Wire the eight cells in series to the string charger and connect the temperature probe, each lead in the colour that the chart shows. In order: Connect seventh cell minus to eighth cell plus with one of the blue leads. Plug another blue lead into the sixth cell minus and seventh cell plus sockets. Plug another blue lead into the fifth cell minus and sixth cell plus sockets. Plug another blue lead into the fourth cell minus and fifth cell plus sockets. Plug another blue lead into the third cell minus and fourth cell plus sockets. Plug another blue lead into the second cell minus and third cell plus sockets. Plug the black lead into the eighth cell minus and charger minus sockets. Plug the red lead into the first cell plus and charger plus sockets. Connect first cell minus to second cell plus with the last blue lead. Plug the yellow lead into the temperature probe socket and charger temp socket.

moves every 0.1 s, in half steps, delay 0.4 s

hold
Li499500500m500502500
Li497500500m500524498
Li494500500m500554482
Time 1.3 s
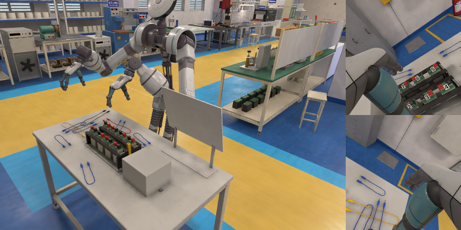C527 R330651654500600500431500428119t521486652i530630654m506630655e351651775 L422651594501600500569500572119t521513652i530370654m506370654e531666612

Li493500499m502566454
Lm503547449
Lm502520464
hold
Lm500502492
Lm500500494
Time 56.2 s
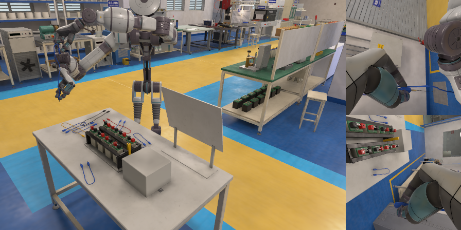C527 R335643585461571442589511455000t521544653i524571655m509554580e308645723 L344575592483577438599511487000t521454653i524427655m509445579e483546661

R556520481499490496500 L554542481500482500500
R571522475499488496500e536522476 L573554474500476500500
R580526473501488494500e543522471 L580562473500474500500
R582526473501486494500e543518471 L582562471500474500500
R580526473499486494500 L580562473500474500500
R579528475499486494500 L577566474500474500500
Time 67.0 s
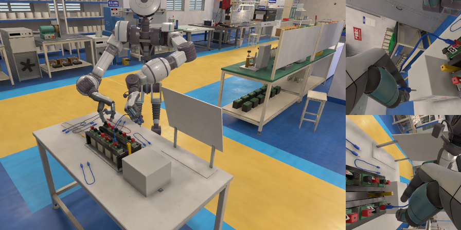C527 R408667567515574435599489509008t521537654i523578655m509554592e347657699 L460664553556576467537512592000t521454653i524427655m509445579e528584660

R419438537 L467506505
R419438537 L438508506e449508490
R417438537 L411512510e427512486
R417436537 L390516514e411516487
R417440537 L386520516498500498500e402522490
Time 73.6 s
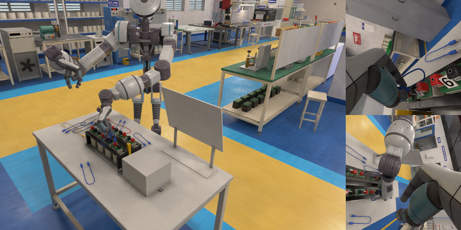C527 R356627592515575435599488510008t521537654i523578655m509554592e311642716 L414691556553577464537518591000t517451652i524426655m509444579e486619664

hold
L504504501
L500498500i506533486
Lt508484494i505525490m500500502
Lt507500499i502509496m500502508
Lt505511502i499498499m500501510
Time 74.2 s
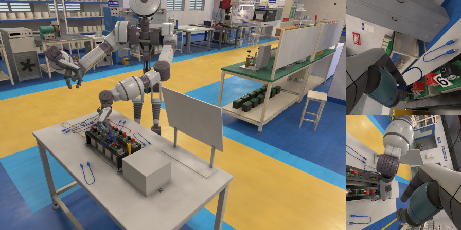C527 R356628592515575435599488510008t521537654i523578655m509554592e311642716 L414692556553577464537518591000t515449651i523424656m509444579e486620664

Lt504513502i498496500
Lt503512502i498497500m500500507
Lt501505501
Lt500501500m500500502
L500502500m500500501
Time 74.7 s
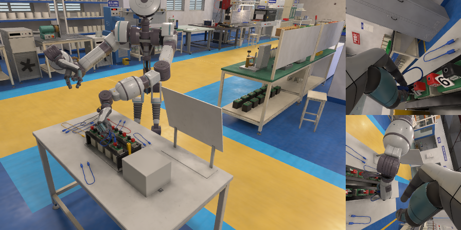C527 R356627592515575435599488510008t521537654i523578655m509554592e311642716 L414692556553577465536517592000t518451651i525424655m509445584e486620664

L495500503
L491498507
L482492513i500501500
L472486520e486490498
L461470526e485482495
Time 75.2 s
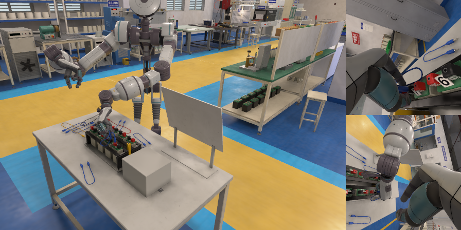C527 R356627592515575435599488510008t521537654i523578655m509554592e311642716 L414692556553577465536517592009t522463653i523421655m509445592e486620664

L459454530e487478496
L461438538e497474491
L468426543e508468489
L482422550e520468487
L494428550e528470488
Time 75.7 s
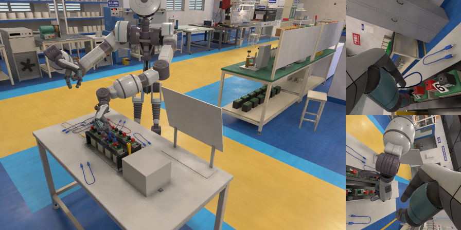C527 R356627592515575435599488510008t521537654i523578655m509554592e311642716 L408688560553577464537517591009t522463653i523421655m509446593e484618664

L502444537
L502466523
L502486511
hold
hold
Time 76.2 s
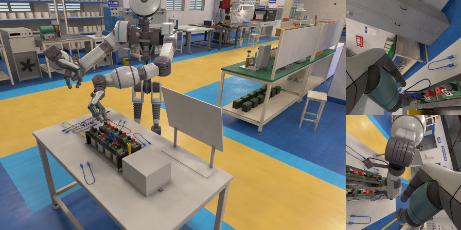C527 R356627592515575435599488510008t521537654i523578655m509554592e311642716 L401669571552577464537518591009t522463653i523422655m509446593e488610661

hold
hold
B496498502
B490494507
B482489512
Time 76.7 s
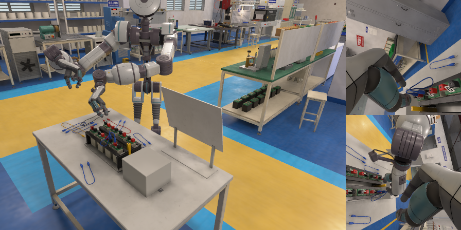C527 R356628592515575435599488510008t521537654i523578655m509554592e311642716 L402665574553577465536517592009t522463653i523422655m509446593e490608660

L497496506 B474484517
B467479521
B461474526
B456471530
B451468533
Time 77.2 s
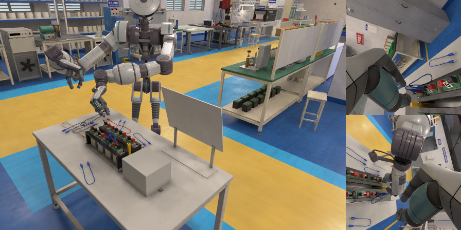C527 R358628594517575436599488512008t521537654i523578655m509554592e310642717 L404665578553578466534517593009t522463653i523422655m509446593e489608665

B447465535
B443463538
B441461540
B439460541
B439460541
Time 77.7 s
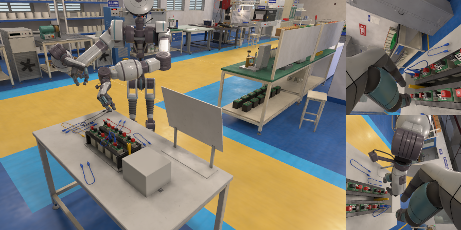C527 R362628607523575438597488521008t521537654i523578655m509554592e302642726 L409665595556578471526517595009t522463653i523422655m509446593e486608691

B440460541
B441461540
B443462538
B446465536
B450467533
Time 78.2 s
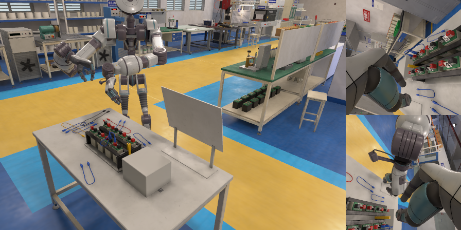C527 R367627630532575442593488536008t521537654i523578655m509554592e290642736 L415664626560577480510517598009t522463653i523422655m509446593e478608728

B455471530
B461474527
B467479523
B473483518
B480488512
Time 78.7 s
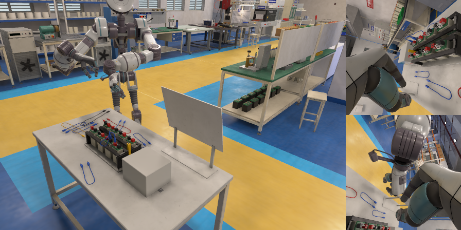C527 R368627649540575446587488548008t521537654i523578655m509554592e278642744 L416664651562577488497517598009t522463653i523422655m509446593e464608762

B488493508
hold
B500498501
B501497501
B500495503
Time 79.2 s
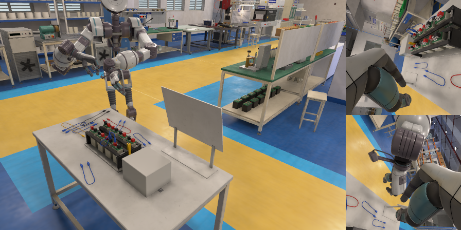C527 R367627659543575449584488554008t521537654i523578655m509554592e270642748 L415664664563577493491517598009t522463653i523422655m509446593e455608780

B499493504
B499491504
B500489506
B500488507
B500486508
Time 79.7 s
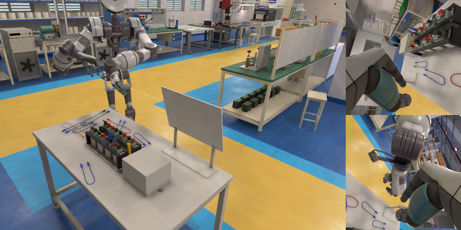C527 R368628658544575450583488554008t521537654i523578655m509554592e270642747 L416665664563577493490517598009t522463653i523422655m509446593e454608781

B500484509
B501482510
B501480511
B500479512
B500477513
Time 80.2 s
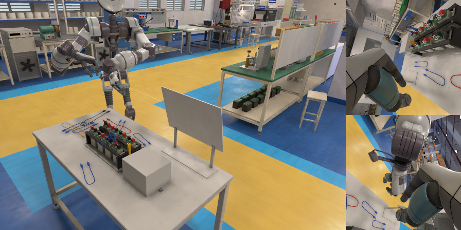C527 R367628655545575451582488556008t521537654i523578655m509554592e267642743 L415665663563577495487517598009t522463653i523422655m509446593e450608780

B501475514
B501474514
B501472515
B501471516
B501469518
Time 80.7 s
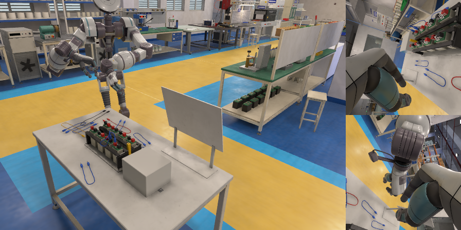C527 R366628651547575453579488560008t521537654i523578655m509554592e263642734 L414665660563577498483517597009t522463653i523422655m509446593e445608779

B501468518
B501467518
B501466519
B501465520
B501464521
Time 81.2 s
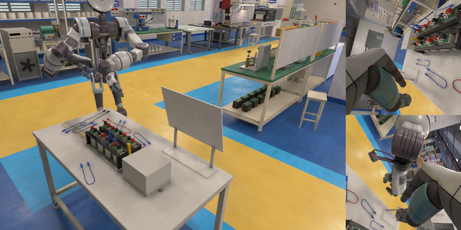C527 R366627644550575456576488564008t521537654i523578655m509554592e257642722 L413664656563577501477517596009t522463653i523422655m509446593e436608777

B501463521
B501461521
B502460521
B502460522
B501460523
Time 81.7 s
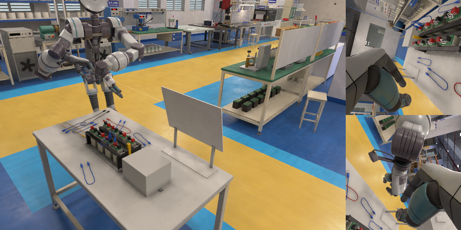C527 R365628636553575459571488570008t521537654i523578655m509554592e252642706 L412665651563577506471517594009t522463653i523422655m509446593e427608774

B501459523
B501458523
B502458523
B502458524
B502458524
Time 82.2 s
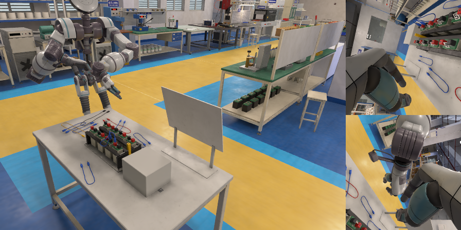C527 R365628628555575463566488575008t521537654i523578655m509554592e247642688 L410665646562577510464517592009t522463653i523422655m509446593e416608769

B501457524
B501457524
B502458524
B502458523
B501458523
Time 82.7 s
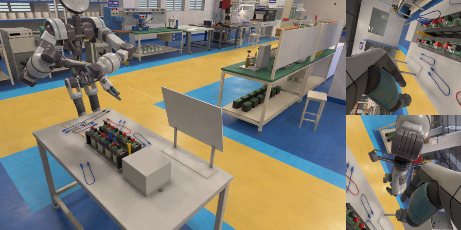C527 R367628617559575469558488580008t521537654i523578655m509554592e244642668 L410665640561577516455517588009t522463653i523422655m509446593e405608763

B501458523
B502458524
B502459523
B501460523
B501461522
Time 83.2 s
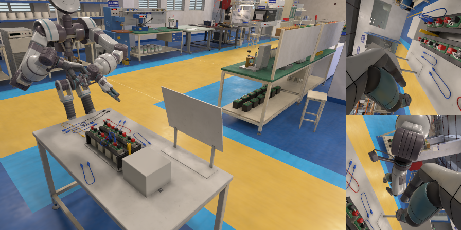C527 R369628609561575473552488585008t521537654i523578655m509554592e242642647 L410665635560577521449517584009t522463653i523422655m509446593e394608756

B501461522
B501462521
B501463520
B502464520
B502464520
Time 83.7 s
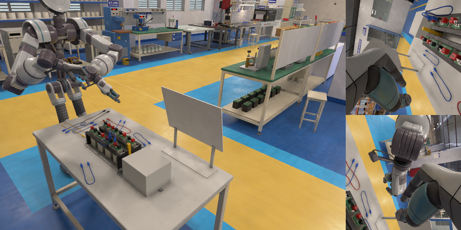C527 R372628599563575479544488589008t521537654i523578655m509554592e242642628 L410665629558577526441517579009t522463653i523422655m509446593e384608749

B501466519
B501467518
B501469517
B501470517
B500471516
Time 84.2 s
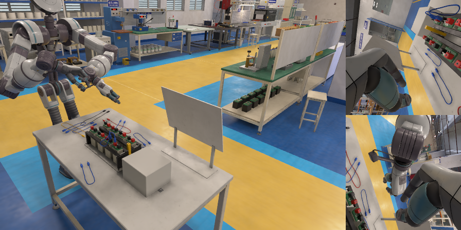C527 R375628591564575484537488592008t521537654i523578655m509554592e243642610 L411665623555577530435517575009t522463653i523422655m509446593e376608742

B500472516
B501474515
B501476513
B501478512
B500479512
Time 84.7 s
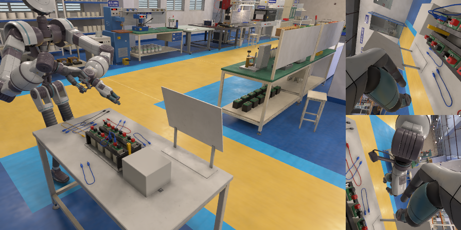C527 R378628585565575488531488594008t521537654i523578655m509554592e245642595 L412665619553577534431517570009t522463653i523422655m509446593e369608735

B500481511
B500483509
B501485508
B501486508
B500488507
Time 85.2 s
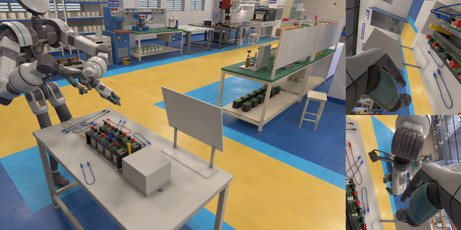C527 R380628581566575491527488595008t521537654i523578655m509554592e247642584 L413665616552577536428517567009t522463653i523422655m509446593e365608730

B500490506
B500492504
B500494503
B500496502
hold
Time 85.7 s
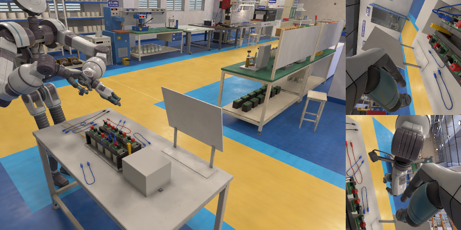C527 R382628577566575493524488596008t521537654i523578655m509554592e249642577 L413665614551577538426517565009t522463653i523422655m509446593e362608726

hold
hold
hold
hold
hold
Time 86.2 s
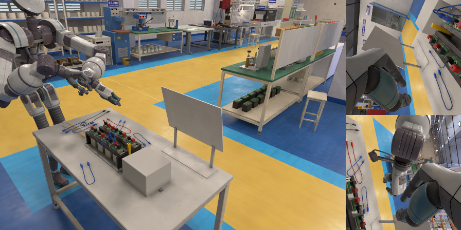C527 R382628576566575493523488596008t521537654i523578655m509554592e250642574 L413665614550577538425517564009t522463653i523422655m509446593e361608725

hold
hold
hold
B500495500
B500487500
B500479500
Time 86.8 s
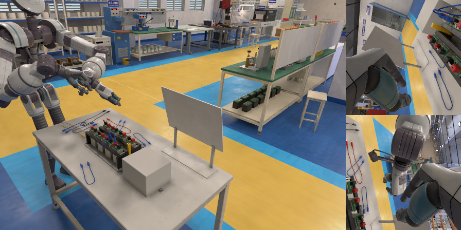C527 R382628577566575493523488596008t521537654i523578655m509554592e250642574 L413665614550577538425517564009t522463653i523422655m509446593e361608725

B500475500
B500477500
B500484500
hold
hold
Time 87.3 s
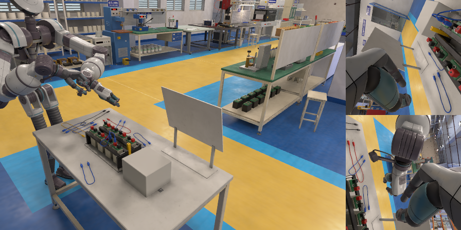C527 R381627573566575493523488597008t521537654i523578655m509554592e248642570 L412664611550578538425517564009t522463653i523422655m509446593e360608721

hold
hold
hold
hold
hold
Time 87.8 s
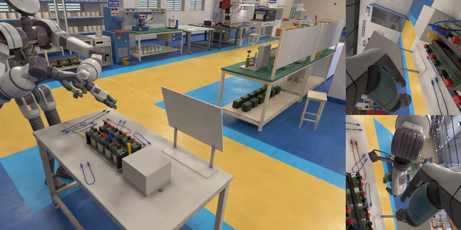C527 R378627566566575493523488597008t521537654i523578655m509554592e246642563 L410664603550577538425517564009t522463653i523422655m509446593e357608714

hold
hold
hold
R500492488502502502500t500501500
R501482470503506505500t500499500i500501500
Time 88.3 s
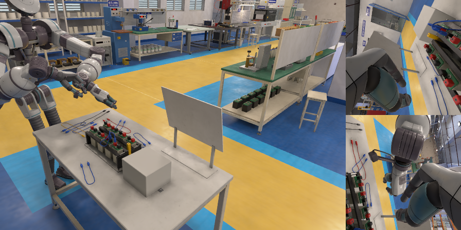C527 R378628566566575493523488596008t521537654i523578655m509554592e246642564 L409665603551577538425517564009t522463653i523422655m509446593e357608714

R505470444507512509500
R509468422508516513500
R510474402510518516500
R509488394509520518500
R509506396509520518500
